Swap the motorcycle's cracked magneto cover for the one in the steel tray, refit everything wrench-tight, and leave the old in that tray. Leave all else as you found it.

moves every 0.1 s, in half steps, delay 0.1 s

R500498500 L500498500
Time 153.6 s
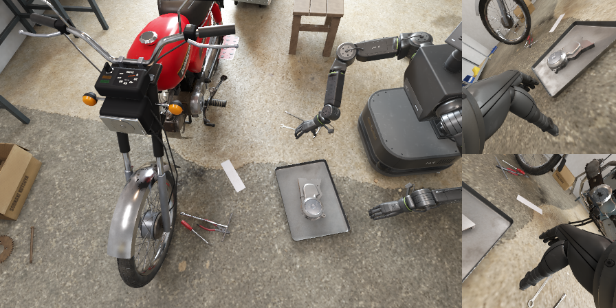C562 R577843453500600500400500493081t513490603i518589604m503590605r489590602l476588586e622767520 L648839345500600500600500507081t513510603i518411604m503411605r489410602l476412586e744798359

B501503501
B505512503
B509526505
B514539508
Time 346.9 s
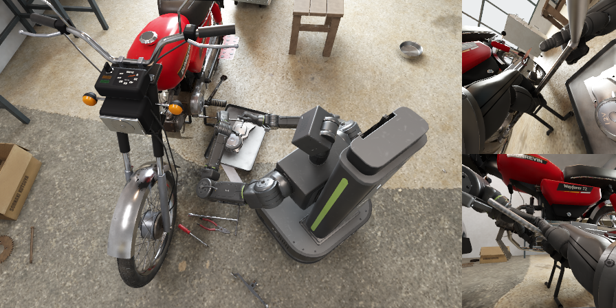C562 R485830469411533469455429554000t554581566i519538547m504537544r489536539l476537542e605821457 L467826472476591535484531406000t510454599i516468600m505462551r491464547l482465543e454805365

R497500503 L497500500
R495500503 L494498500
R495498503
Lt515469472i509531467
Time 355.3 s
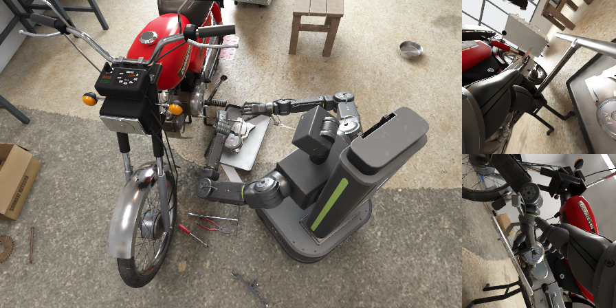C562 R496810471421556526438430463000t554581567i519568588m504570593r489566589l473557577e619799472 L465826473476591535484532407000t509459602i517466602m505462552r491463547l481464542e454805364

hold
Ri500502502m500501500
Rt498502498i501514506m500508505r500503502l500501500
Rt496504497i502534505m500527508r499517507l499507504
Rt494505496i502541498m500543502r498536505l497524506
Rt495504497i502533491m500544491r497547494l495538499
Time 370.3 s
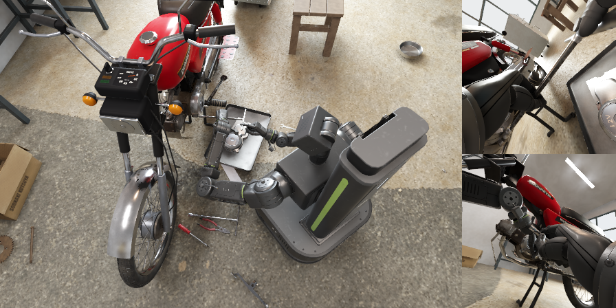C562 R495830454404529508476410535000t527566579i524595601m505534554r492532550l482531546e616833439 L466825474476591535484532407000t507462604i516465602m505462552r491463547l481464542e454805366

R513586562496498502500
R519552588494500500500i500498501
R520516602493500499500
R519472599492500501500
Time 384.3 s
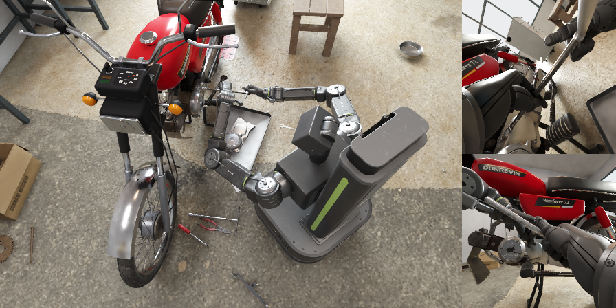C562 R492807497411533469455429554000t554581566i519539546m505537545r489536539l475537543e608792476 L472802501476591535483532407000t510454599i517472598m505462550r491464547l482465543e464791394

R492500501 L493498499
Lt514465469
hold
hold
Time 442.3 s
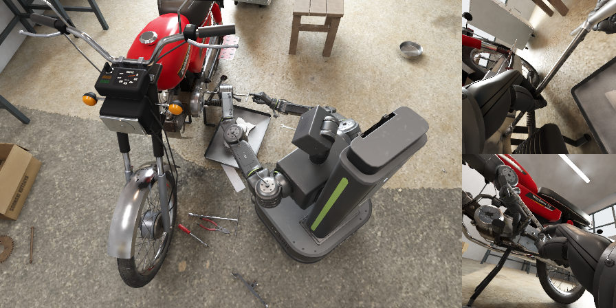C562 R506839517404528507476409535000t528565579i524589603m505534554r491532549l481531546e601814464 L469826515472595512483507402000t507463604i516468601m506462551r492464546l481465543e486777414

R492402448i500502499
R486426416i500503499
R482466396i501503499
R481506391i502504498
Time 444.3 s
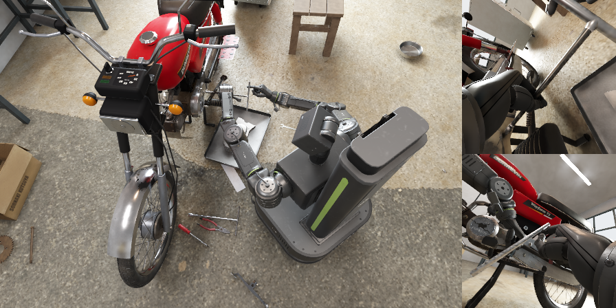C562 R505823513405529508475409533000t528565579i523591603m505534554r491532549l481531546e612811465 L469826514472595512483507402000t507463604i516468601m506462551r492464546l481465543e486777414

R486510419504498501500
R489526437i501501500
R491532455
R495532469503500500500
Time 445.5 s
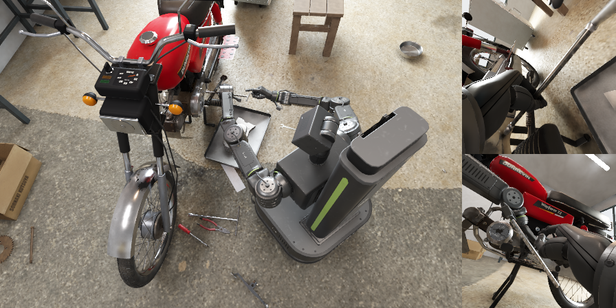C562 R505821509408538491461414534000t528565579i525592602m505534554r491532549l481531546e614803471 L469826515472595512483507402000t507463604i516468601m506462551r492464546l481465543e486778414

R512472550491486489500
R506482527495492493500
hold
hold
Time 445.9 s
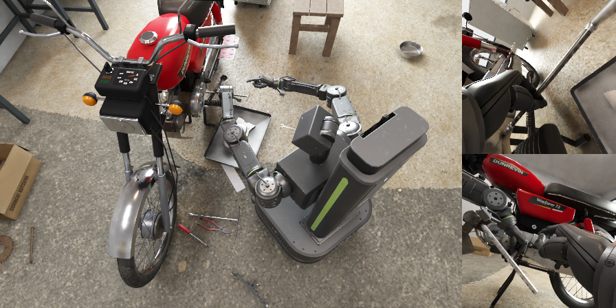C562 R508816518412543480452419534000t528565579i524592602m505534554r491532549l481531546e609792476 L469826515472595512483507402000t507463604i516468601m506462551r492464546l481465543e486778414

hold
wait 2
R500498497 L501496496
L501494493
R500496497
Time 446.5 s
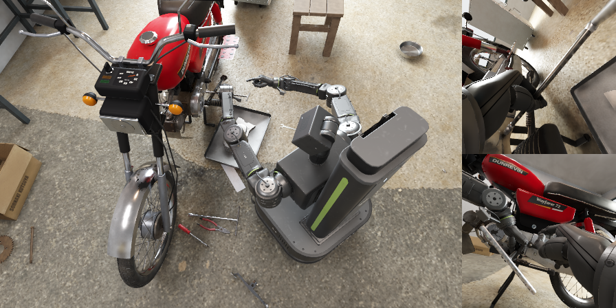C562 R508816519413544479451420535000t528565579i524592602m505534554r491532549l481531546e609792476 L469826515472595512483507402000t507463604i516468601m506462551r492464546l481465543e486778414

R500496497
hold
L501496498
hold
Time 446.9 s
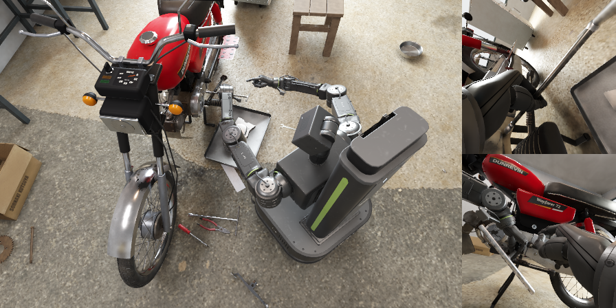C562 R508816519413544479451420535000t528565579i524592602m505534554r491532549l481531546e609792476 L469826514472595512483507402000t507463604i516468601m506462551r492464546l481465543e484778413

Ri500501499
Rt504502500i500505497m500499505r500499501
Rt512508497i499512494m500503528r501497513l500499503
Rt517514492i498521487m499538551r499516543l498503525
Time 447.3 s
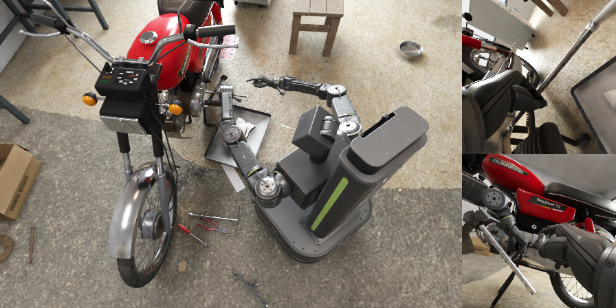C562 R508816519413544479451420535000t528566579i524593601m505533555r491532549l481531546e609792476 L469826514472595512483507402000t507463604i516468601m506462551r492464546l481465543e485778413

Rt515517486i498522483m499588533r495561548l490532542
Rt509516483m499591503r494590519l487566527
Rt502510489r495575491l487568501
Rt499506492i500503496m500517488r499530488l492536490
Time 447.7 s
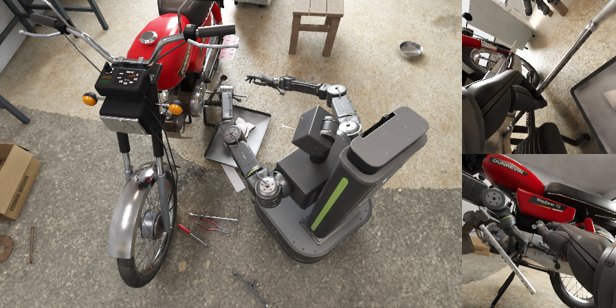C562 R508816519413544479451420535011t547580571i523615587m503591608r489563601l479545582e609792476 L469826514472595512483507402000t507463604i516468601m506462551r492464546l481465543e485778413

Rt499501499i499495504m500499501r500506495l498511492 Lt507492498
Rt502498501i498476512m500482511r501492505l500499501
Rt505495504i498459509m501462511r502475508l502487506
Rt505494504i498460502m501454502r502459504l505471505 Li501503498
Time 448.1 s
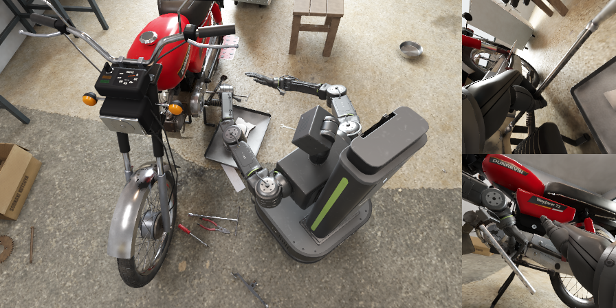C562 R508816519413544479451420535016t547587562i521611588m503620594r486614589l467597577e609792476 L469826514472595512483507402000t507463604i516468601m506462551r492464546l481465543e485778413

Rt505495503i499472494m500464494r502461496l505467500
Rr501477494l503476495
Rt502498501 Lt506492498
Rt501499501r500497498l500496497 Li501502499
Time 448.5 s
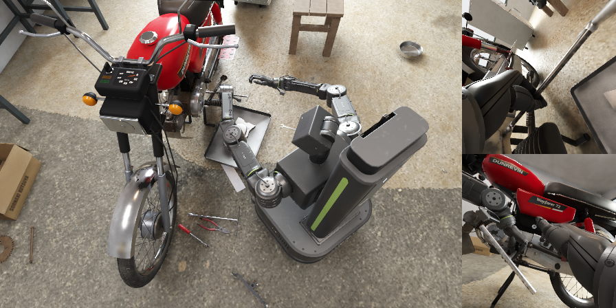C562 R508816519413544479451420535000t553581566i520569589m504572594r489569591l473563580e609792476 L469826514472595512483507402000t507463604i516469600m506462552r492464546l481465543e485778413

R498500499498500499500l500498498 Lt507487495i503507496m500501502r500500501
R491508495490500502500 Lt510472485i506520485m500501503r500501502l501501501
R479518490482500505500 Lt513459469i510530468
R465530485471502509500 Lt514458465i510531462m500501502
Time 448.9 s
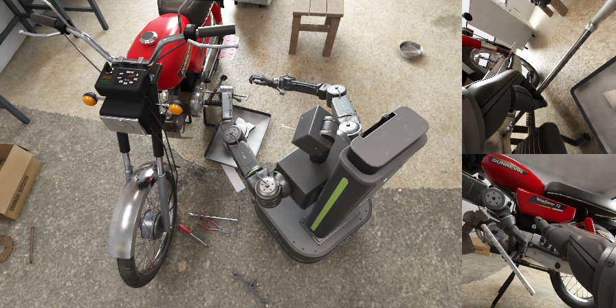C562 R507816519413544478451420536000t554580567i520568588m504571594r489566589l473558577e609792476 L469826514472595512483507402000t507461603i516470600m506462552r492464547l481465543e485778413

R456538483462502510500 Lt512461468i509529464r500499499
R449544479458502511500 Lt512463471i508526469m500501502l500499499
R449548476458502511500 Lt512464471i507524471
R453546469467502508500 Lt513463471i507525471
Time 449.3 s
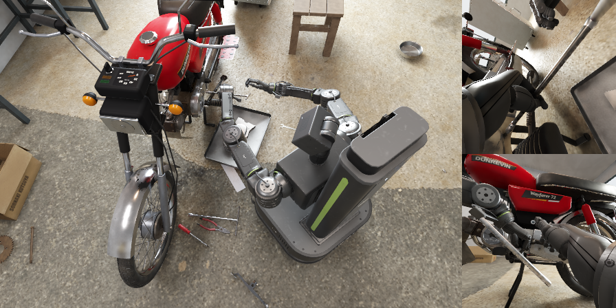C562 R502821516411536472455425549000t554580567i520568588m504571594r489566589l473558577e602798474 L469826514472595512483507402000t508457601i518476595m506462551r492464548l482466544e485778413

R461542466478502504500 Lt513464472
R470532468 Lt511466475i507525470
R481524476496500502500
R489512485 Lt511467476i508526468m500501502
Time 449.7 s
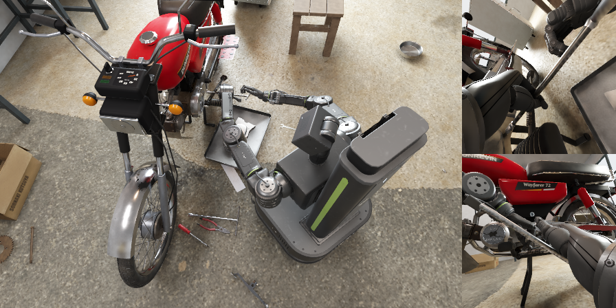C562 R494829511409526467459434563000t554580567i520568588m504571594r489566589l473558577e594804470 L469826514472595512483507402000t510455600i518475596m506461551r492464547l482465543e485778413

R497506492
hold
R500498497
Ri500493497m500493496r501493497l501494497
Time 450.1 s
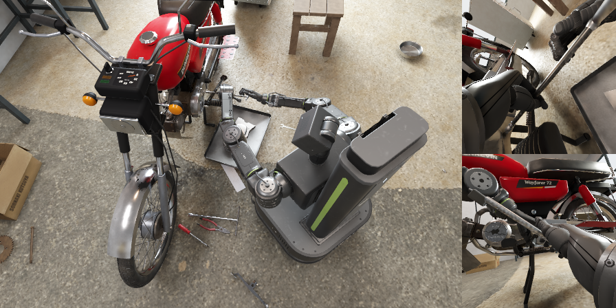C562 R492831509409525466459434563000t554581567i520568588m504571594r489566589l473558577e593805469 L469826514472595512483507402000t509456600i518476595m505461551r492464547l482465543e485778413

Ri499489494m500488493r501488494l502491494 Li507525469
Ri499489494m500488493r501489493l501491494
Ri499491493m501489492r500490492l501493493
Ri500492492m501491492r500492492l501494493
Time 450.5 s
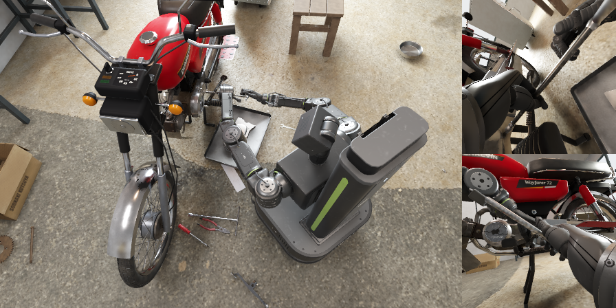C562 R492831509409525466459434563000t554581567i519557582m504559587r490555582l474549571e593805469 L469826514472595512483507402000t510456600i518476595m505461551r492464547l482465543e485778413

Ri500493492m500492491r500492491l501494493 Li507525469
Ri500494492m500493491r500494491l500495493
Ri500495491m500494491r500495491l500496493
Ri500495491m500494490r500495491l500497492 Lt510467476i507526467
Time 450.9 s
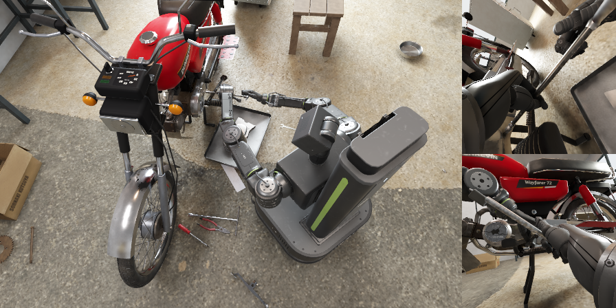C562 R492831509409525466459434563000t554581567i518548572m505549575r490545571l475542562e593805469 L469826514472595512483507402000t510456600i518476595m505461551r492464547l482465543e485778413

Ri500495491m500495490r500495490l500497492
Ri500495491m500495490r500495490l500497492
Ri500498496m500498496r500498496l500498497
Ri501500500l500500501 Lt511468477i508526466
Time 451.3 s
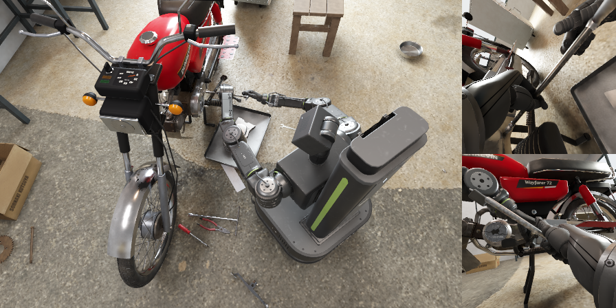C562 R492831509409525466459434563000t554581567i519542561m504542563r490539559l475538552e593805469 L469826514472595512483507402000t510456600i518476595m505461551r492464547l482465543e485778413

Ri500500499m500500499r500500499l500501500
Rl500500499
Rm500500497r500500498l500500499 Lt510468478i507526467
Ri500500497m500500497r500500497l500500499
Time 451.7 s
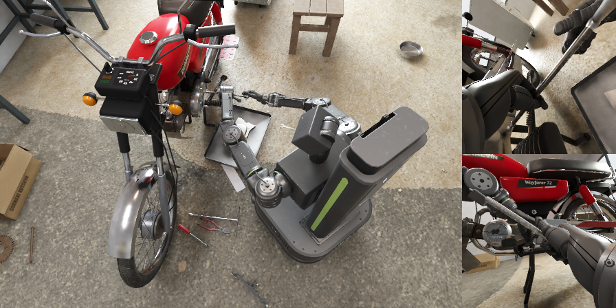C562 R492831509409525466459434563000t554581567i519541560m504542562r490539558l476538552e593805469 L469826514472595512483507402000t510456600i518477594m505461551r492464547l482465543e485778413

Rm500500497l500500499
Ri500500496m500500496r500500497l500500498 Li508526465
Ri500500496m500500496r500500497
Rm500500496r500500497l500500498
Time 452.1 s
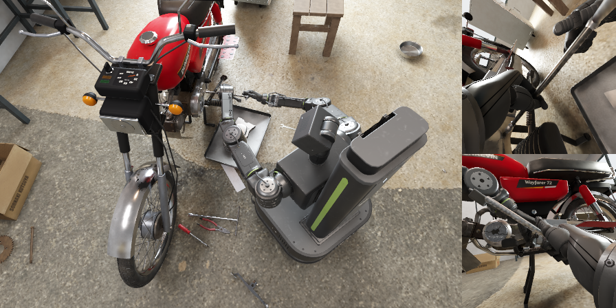C562 R492831509409525466459434563000t554581567i519541559m504542558r490539555l476538550e593805469 L469826514472595512483507402000t510456600i518476595m505461551r492464547l482465543e485778413

Ri500500496m500500496r500500497 Lt510467477i507526466
Rm500501496r500501497l500500498
Ri501500496m500501496r500501497
Ri501500496m500501496r500501497
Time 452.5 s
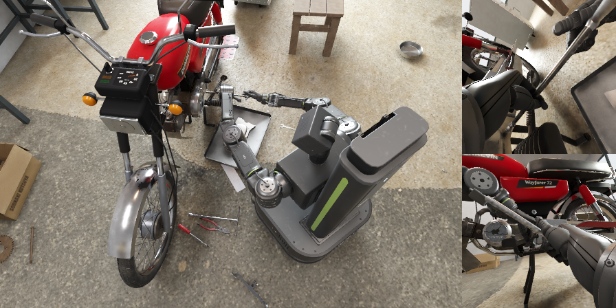C562 R492831509409525466459434563000t554581566i519540556m504542555r490539551l475538548e593805469 L469826514472595512483507402000t509456601i518477594m505461551r492464547l482465543e485778413

Rm500501496r500501497l500500498 Li508526466
Ri500500496m500501496r500501497
Ri500501496m500501496r500501497
Ri500501496m500501496r500501497l500500499
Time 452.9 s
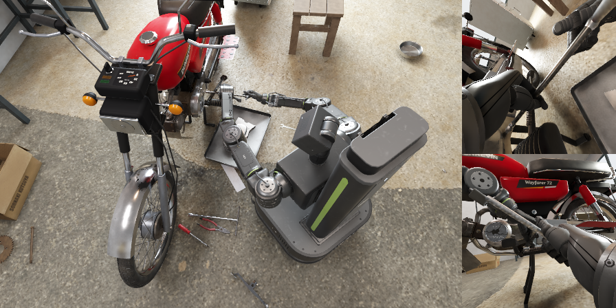C562 R492831509409525466459434563000t554581566i519538553m504541553r490539549l475538546e593805469 L469826514472595512483507402000t509456601i518477594m505461551r492464547l482465543e485778413

R500494500i500501496m500501496r500501497l500500499
R503492503i500501496m500501496r500501497 L504494498i507526466
R513490501m500501496l500500499 L514492496
R524494497i500502498m500501496r499501497 L524494494
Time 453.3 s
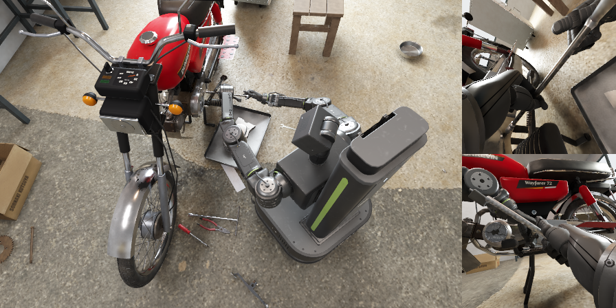C562 R493830509409525466459434563000t554581566i519538548m504540552r490538547l475538545e593805469 L469826514472595512483507402000t509456601i518477594m505461551r492464547l482465543e485778413

R521496494m500501496l500500499 L522496493
Ri500502499r500501497 Li508526466
R504498498m500502496r500501497l500500499
Ri500502499m500502496
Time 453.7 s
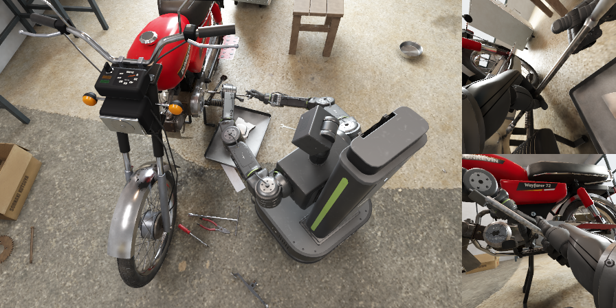C562 R496830509409525467459434563000t554581566i519539547m504539550r490537545l475538544e598805470 L472826514472595512483507402000t509456600i518477594m505461551r492464547l482465543e483778412

Rr500501497
Rm500502496l500501499 Li508526466
Rr500502497
Rm500502497r500502497
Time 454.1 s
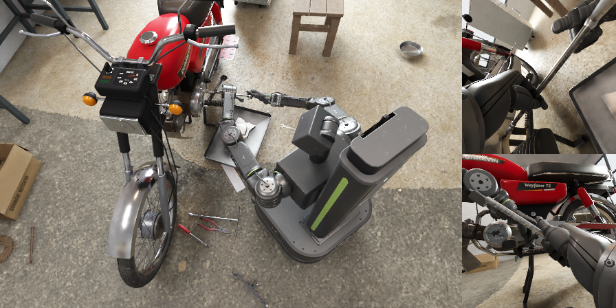C562 R496830509409525467459434563000t553581566i519539547m504538546r490536543l476538544e598805470 L472826514472595511483507402000t509456600i518477594m505461551r492464547l482465543e483778412

hold
R496498499r500502497 L500496497i508526466
R493498499 L495496496
R490498499l499500499 L493496496
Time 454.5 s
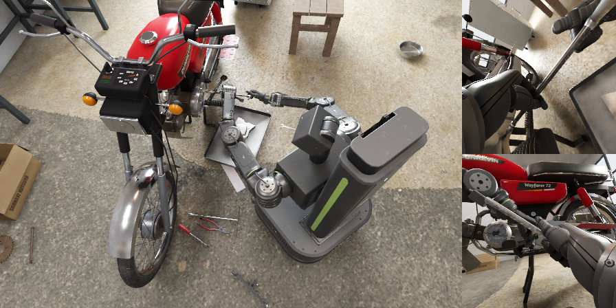C562 R495830509409525467459434563000t554581566i519539547m504537545r490536540l476538544e598805470 L472826514472595511483507402000t509456600i518477594m505461551r492464547l482465543e483778412

R489498498 L490496496
R487498499 L490496499i508526466
R489498501l500501499 L490496499
R492498501 L493496499
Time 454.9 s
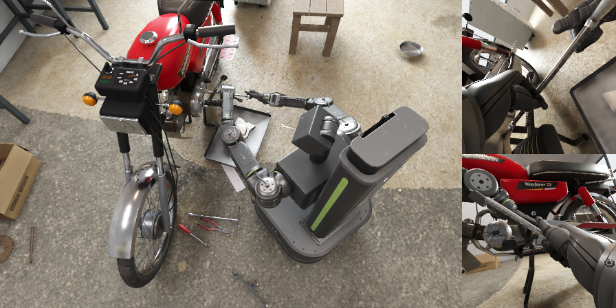C562 R494830509409525467459434563000t554581566i519539547m504537545r490536540l475538544e596805470 L470826514472595511483507402000t509456600i518477594m505461551r492464547l482465543e483778412

R494500500 L497498497
R497502500 L501500498i508526466
R503502500l500501499 L504502498
R504502498 L508500497
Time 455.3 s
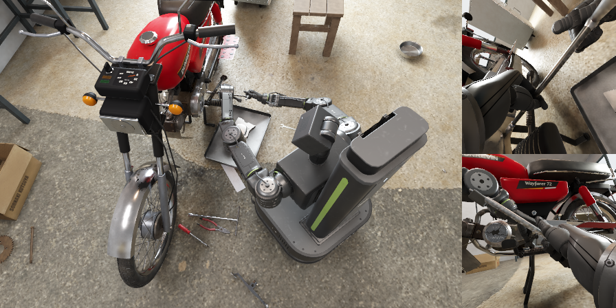C562 R493831509409525467459434563000t554581566i519539547m504537545r490536540l475538543e594805469 L469826514472595512483507402000t509456600i518477594m505461551r492464547l482465543e484778413

R510500498 L512500495
R508500497 Li508526466
L510498495
L504496495
